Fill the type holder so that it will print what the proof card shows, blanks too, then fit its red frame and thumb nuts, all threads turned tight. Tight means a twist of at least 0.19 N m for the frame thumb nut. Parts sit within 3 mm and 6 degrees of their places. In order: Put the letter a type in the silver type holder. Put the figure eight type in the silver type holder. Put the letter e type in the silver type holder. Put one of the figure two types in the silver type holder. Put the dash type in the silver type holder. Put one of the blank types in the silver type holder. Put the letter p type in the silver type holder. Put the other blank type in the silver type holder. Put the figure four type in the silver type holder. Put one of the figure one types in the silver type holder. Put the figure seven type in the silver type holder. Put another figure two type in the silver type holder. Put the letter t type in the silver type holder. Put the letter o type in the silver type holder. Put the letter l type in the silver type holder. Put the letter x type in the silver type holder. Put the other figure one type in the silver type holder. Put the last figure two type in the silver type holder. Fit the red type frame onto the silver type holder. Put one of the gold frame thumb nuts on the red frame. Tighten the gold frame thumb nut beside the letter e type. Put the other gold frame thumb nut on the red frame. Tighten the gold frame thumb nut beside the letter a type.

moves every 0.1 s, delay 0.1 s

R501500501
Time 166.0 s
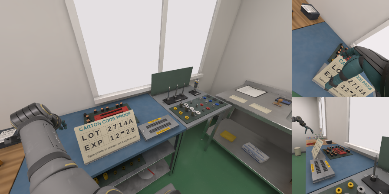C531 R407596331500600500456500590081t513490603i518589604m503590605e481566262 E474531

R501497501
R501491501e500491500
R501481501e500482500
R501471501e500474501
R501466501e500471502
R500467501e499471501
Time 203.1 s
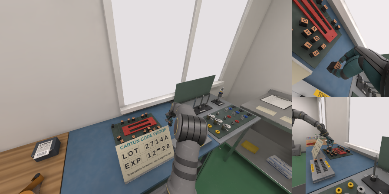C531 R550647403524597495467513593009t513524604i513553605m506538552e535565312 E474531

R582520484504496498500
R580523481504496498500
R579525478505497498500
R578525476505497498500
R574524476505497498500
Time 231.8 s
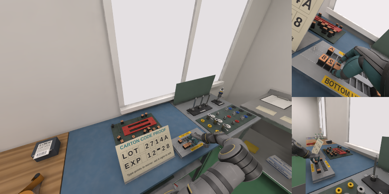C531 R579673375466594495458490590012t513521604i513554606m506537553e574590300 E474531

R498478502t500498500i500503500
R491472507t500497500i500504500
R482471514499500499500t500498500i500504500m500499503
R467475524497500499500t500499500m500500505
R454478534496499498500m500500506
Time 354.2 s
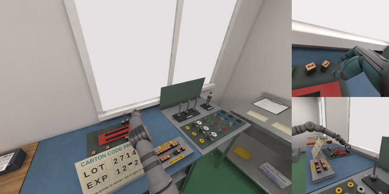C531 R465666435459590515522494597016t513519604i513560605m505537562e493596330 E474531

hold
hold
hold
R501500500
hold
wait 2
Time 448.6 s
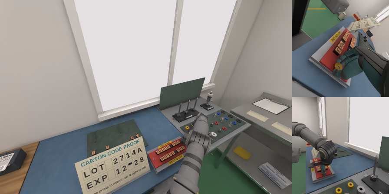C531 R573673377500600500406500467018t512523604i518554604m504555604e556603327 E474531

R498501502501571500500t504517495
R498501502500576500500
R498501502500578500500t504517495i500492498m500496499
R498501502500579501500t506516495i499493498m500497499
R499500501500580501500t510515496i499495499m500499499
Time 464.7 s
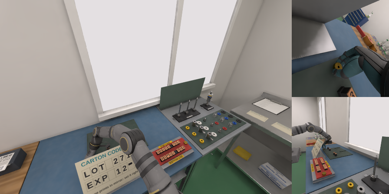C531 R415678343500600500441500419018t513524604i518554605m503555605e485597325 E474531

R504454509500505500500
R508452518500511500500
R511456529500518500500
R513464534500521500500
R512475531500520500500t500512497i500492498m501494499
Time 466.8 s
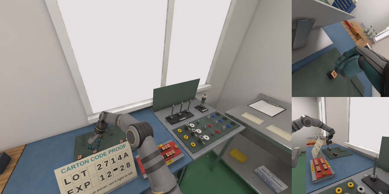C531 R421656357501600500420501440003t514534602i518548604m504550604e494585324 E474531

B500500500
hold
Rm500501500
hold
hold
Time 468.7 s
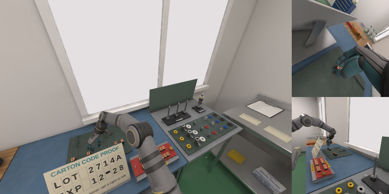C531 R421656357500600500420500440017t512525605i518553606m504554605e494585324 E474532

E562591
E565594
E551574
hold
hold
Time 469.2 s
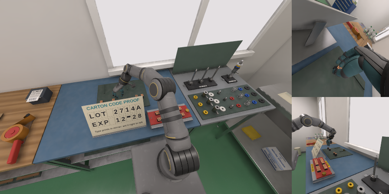C553 R456649377500600500407500463017t513525605i518553606m504554605e518578326 E489553

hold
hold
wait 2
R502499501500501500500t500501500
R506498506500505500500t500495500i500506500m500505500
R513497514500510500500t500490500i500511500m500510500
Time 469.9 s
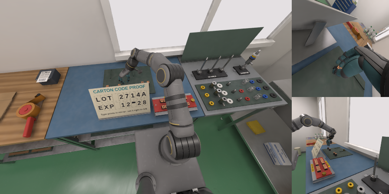C557 R463648380500600500406500467016t513525605i518553606m504554605e523577326 E491557

R521495523500518500500
R528493530500523500500
R528493530500523500500
R523494525500519501500
R515496516
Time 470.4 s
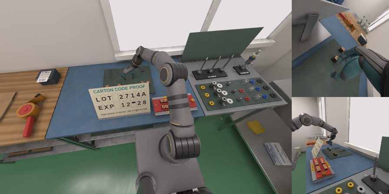C557 R470646388501600500401501488036t512515605i518564606m504564605e526575326 E491557

R508498508500506500500
hold
R501499501
hold
hold
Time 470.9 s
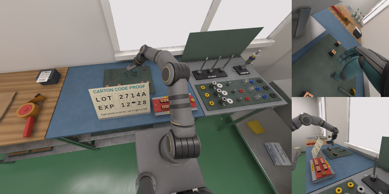C557 R474645392500600500400500498037t512515605i518564606m504564605e528575326 E491557

hold
hold
hold
R500500500
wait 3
R502499500 B500502500
R504499500 B500503500
R505499500 B500505500
R507500500 B500506500
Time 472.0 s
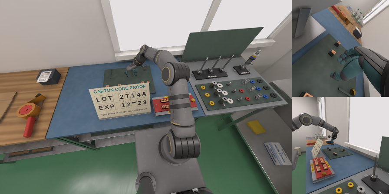C557 R474645392500600500400500498037t512515605i518564606m504564605e528575326 E491557

R509500500 B500508500
R511500500 B501509500
R513500501 B501510500
R515500501 B501511500
R516500502 B501512499
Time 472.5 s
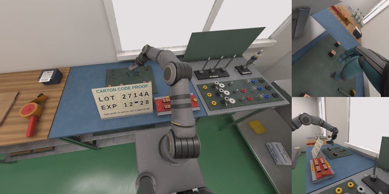C557 R478646392500600500400500498037t512515605i518564606m504564605e530574326 E491557

R517499501 B501514499
R518499502 B501515500
R520499502 B501516500
R521499501 B501516500
R523500502 B501517500
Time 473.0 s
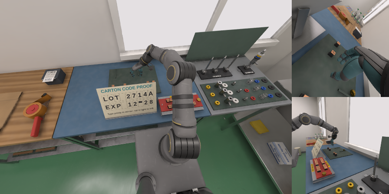C557 R484645393500600500400500498037t512515605i518564606m504564605e533574326 E491557

R523500502 B501517500
R523499502 B501518500
R523499502 B501518500
R524499502 B501519500
R524500502 B501519500
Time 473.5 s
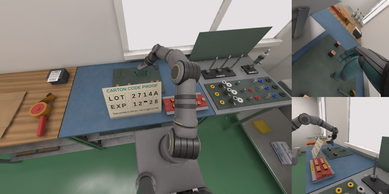C557 R493645393500600500400500498037t512515605i518564606m504564605e537573325 E491557

R524500502 B501518500
R523500501 B501518500
R523500502 B501517500
R522500502 B501517500
R522500502 B501516500
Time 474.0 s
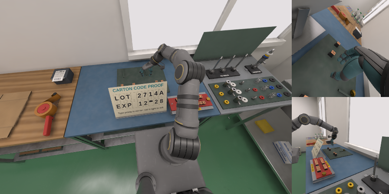C557 R502645394500600500400500498037t512515605i518564606m504564605e541573325 E491557

R521499501 B501516499
R520499501 B501515499
R518499501 B501514500
R517500502 B501513500
R516500502 B501512500
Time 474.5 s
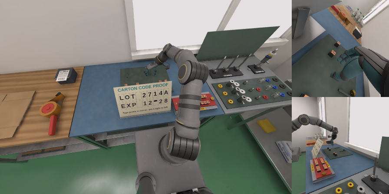C557 R509645394500600500400500498037t512515605i518564606m504564605e544573325 E491557

R514500502 B501510500
R512499501 B501508500
R511499500 B500507500
R509499500 B500506500
R507500500 B500505500
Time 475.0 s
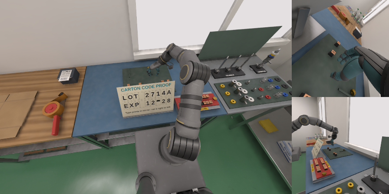C557 R514646395500600500400500498037t512515605i518564606m504564605e545574325 E491557

hold
R503500501
hold
hold
hold
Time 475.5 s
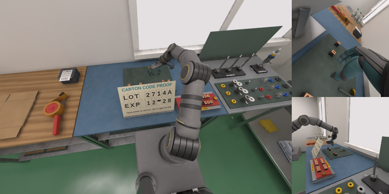C557 R516645395500600500400500498037t512515605i518564606m504564605e545574325 E491557

R498502507503504500500t500504500i500496500m500497500
R496505516507509500500i500497500m500499500
R492509529512517499500t501509499i500494499m500497499
R488512540517523498500t500502500i500498500m500499500
R485516550521529496500t501506499i500494499m500497500
R484518556524532494500t500498500i500501500m500498500
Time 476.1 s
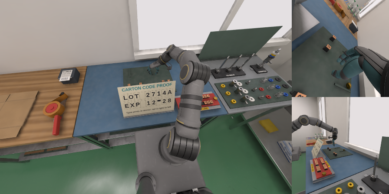C557 R514648402502600509401501511027t513521604i518559605m504561605e545574325 E491557

R482520560524535492500i500501500
R482520561524535490500
R482520559522534488500
R483517555520531488500
R485512545517524489500
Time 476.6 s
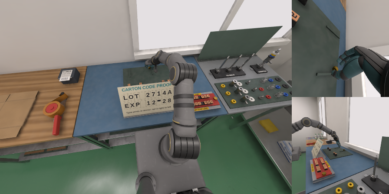C557 R508655425522592532415502553028t513520604i518560605m504559605e533578328 E491557

R486506533513517492500
R490502520509510494500
hold
hold
R500499501
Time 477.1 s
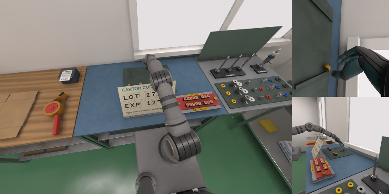C557 R505659437540583538430500572028t513519604i518560605m504559605e516589330 E491557

hold
hold
R503507502t500502500i500498500
R504515504t500507499i500495499m500498500
R506523505t500502500i500498500m500499500
R507525506t500508499i500495499m500497500
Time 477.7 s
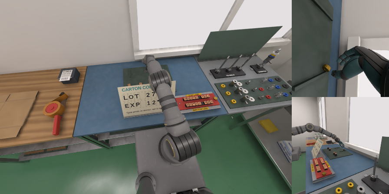C557 R505660438541583539431500572025t513521604i518558605m504559605e515591331 E491557

R506522505t500497500i500502500m500500501
R505518504
R504512503t500495501m500501500
hold
hold
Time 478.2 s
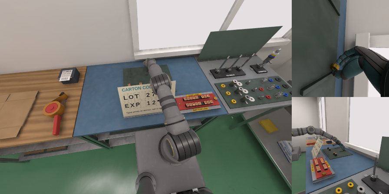C557 R507668440541583539431500572024t513521604i518558605m504558606e517598333 E491557

hold
hold
Rt500506500i500496500m500495500
hold
Rt500506500m500495500
Rt500505500i500496500m500495500
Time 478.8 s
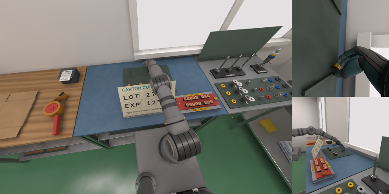C557 R507669440541583539431500572019t513524605i518556605m504555605e517599333 E491557

Rt500505500m500495500
Rt500505500i500496501m500495500
Ri500496501m500496500
Rt500500499i500495500m500500499
Rt500505499i500498499m500498499
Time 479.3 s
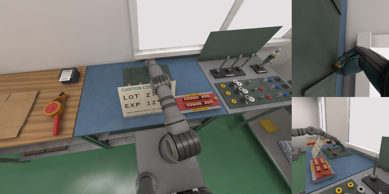C557 R507669440541583539430500572009t513529605i518551606m504550606e517599333 E491557

Rt501511496i500495497m500496498
Rt501517494i499493497m500494498
Rt501517493i499491496
Rt501516494m500494497
hold
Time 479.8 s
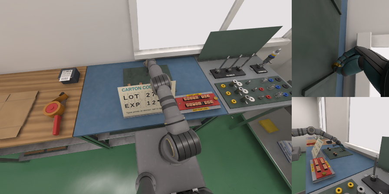C557 R507669440541583539431500572006t513531604i517550605m503549605e517599333 E491557

Rm501493497
hold
hold
R499494499
R498488497
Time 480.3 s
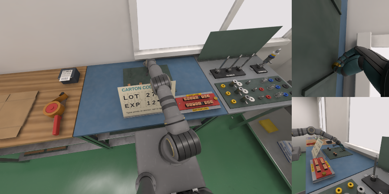C557 R507669440541583539430500572006t513531604i517550605m504549605e517599333 E491557

R495478494
R493471491500500501500
R491472487498503502500
R490477481496508504500
R486482472493514508500
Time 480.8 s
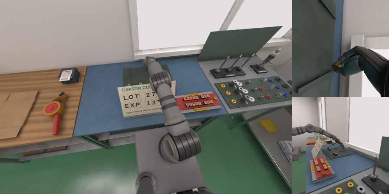C557 R505662438540583539431500572006t513531604i517550605m504549605e516591331 E491557

R483482462492520511500
R480480453491525514500
R478478446490529516500
R477477443490531518500e461470455
R477477442491531519500e464472452
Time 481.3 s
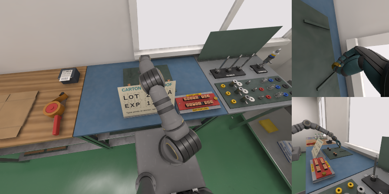C557 R498655424535591521450499587006t513531604i517550605m504549605e504579321 E491557

R477477441493531520500
R477478441495531520500
R478479443496530520500
R480481448498527518500
R484485458499522515500
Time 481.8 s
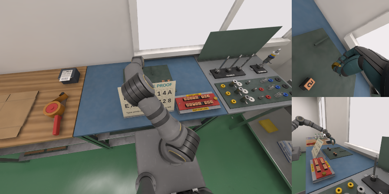C557 R488647401514599502489499599006t513531604i517550605m504549605e493569303 E491557

R489489470499516510500
R494494482499509506500
hold
hold
hold
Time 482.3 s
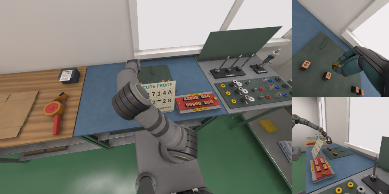C557 R483643389500600500510500600006t513531604i517550605m504549605e489565291 E491557

hold
hold
Rt500515494i500491497
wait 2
R501500501
hold
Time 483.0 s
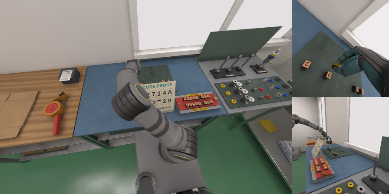C557 R483643389500600500510500600006t513531604i518550605m504549605e489565291 E491557

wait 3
B500495500
B499487500
B498477500
B497468500
B497458500
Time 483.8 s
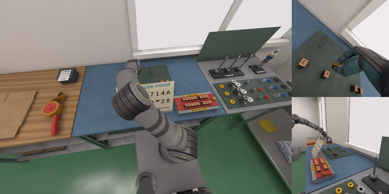C557 R483643389500600500510500600006t513531604i518550605m504549605e490565291 E491557

B496450500
B495442500
B495436500
B495431500
B494428500
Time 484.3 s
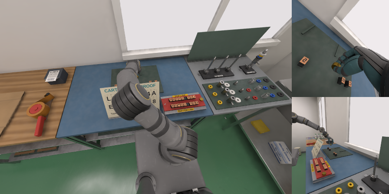C557 R483643389500600500510500600006t513531604i518550605m504549605e490565291 E491557

B494425500
Rm500492496 B494424500
B494424500
B494425500
B494428500
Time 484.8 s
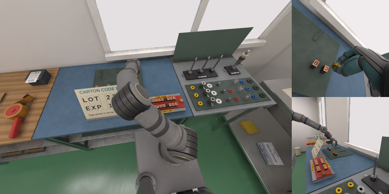C557 R483643389500600499510500600006t513531604i518550605m504549605e489565291 E491557

B495433500
B495438500
B496445500
B496452500
B497461500
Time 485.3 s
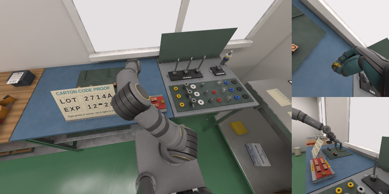C557 R483643389500600500510500600006t513531604i518550605m504549605e489565291 E491557

B497470501
B498480501
B499489500
hold
hold
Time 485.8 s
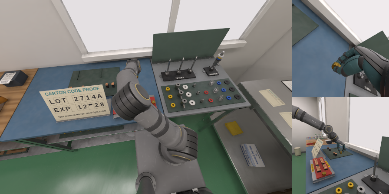C557 R483643389500600500510500600006t513531604i518550605m504549605e489565291 E491557

hold
hold
hold
R501504498496500501500
R500510496490500501500
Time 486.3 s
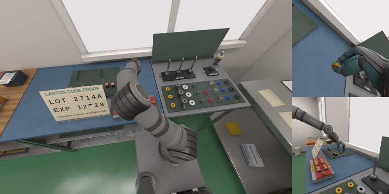C557 R483643389500600500510500600006t513531604i518550605m504549605e489565291 E491557

R499520493482500502500
R498528490476500502500
R497535487470500503500
R497539485467500503500
R497539485466500504500
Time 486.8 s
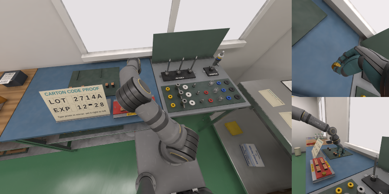C557 R482652385498596474510527596006t513531604i518550605m504549605e491568299 E491557

R497537486468500504500
R498530489474501503500
R499523492481501502500
R500521495
R500521497495500501500
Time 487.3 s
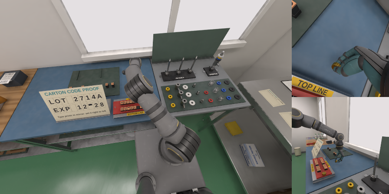C557 R481664379494580441509559580006t513531604i518550605m504549605e493580313 E491557

R501520499
R501517500
R501511501
hold
R501503500
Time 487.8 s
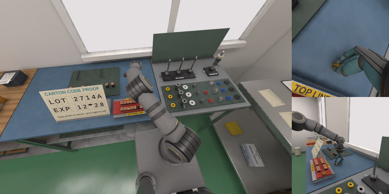C557 R481671379494579439508562578006t513531604i518550605m504549605e494584316 E491557

hold
hold
R500501499502500500500t500512496i500495498m500495497
R500501499504500500500t500504499i500498499m500498499
R500500499508500499500t500499500i500501500m500501500
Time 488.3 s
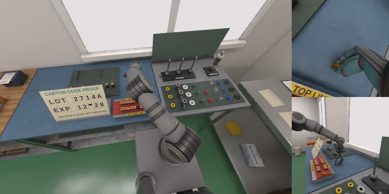C557 R480671379494579439508561579006t513530604i518550605m504549605e494584316 E491557

R500499499512500499500e489488482
R499498499517500498500i500502500m500501500
R500497499521500498500i500501500
R500497499525500498500t500497500i500503500m500503500
R500497498528500497500t500489499i500509500m500510500
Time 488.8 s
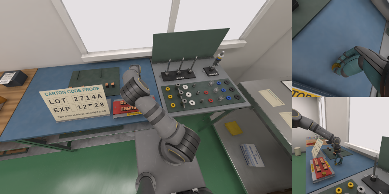C557 R480672379495589455509545589010t513528605i518552605m504551605e490580310 E491557

R499496498529500497500t500483499i500513500m500514500
R499495498529500497500m500511500
R499494498526500497500t500493500
R500494499522500498500i500501500
R500495499515500499500t500501500
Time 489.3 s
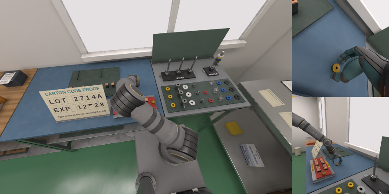C557 R480670379499599490510510599039t513513604i518565605m504564605e485573297 E491557

Rt500501500
hold
hold
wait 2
R502502501
R503504500500500499500
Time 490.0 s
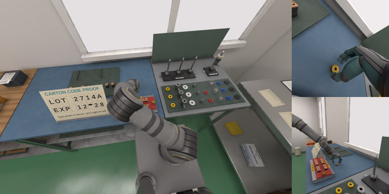C557 R480669380500600500510500599038t513514604i518564605m504564605e484573293 E491557

R503508500
R502510500t500502500i500498500m500498500
R501510500t500508500i500493500m500492500
R501508500t500503500i500497500m500497500
Rt500505500i500498500
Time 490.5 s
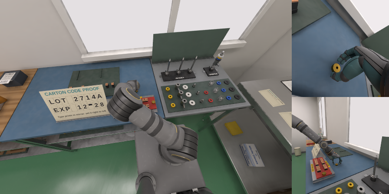C557 R480672380501600500510500599034t513516604i518562605m504562605e483574294 E491557

Rt500500501i500500501m500498500
Rt500503500i500497500m500495500
Rt500503500i500496500
R501501501t500505500i500494500m500496500
hold
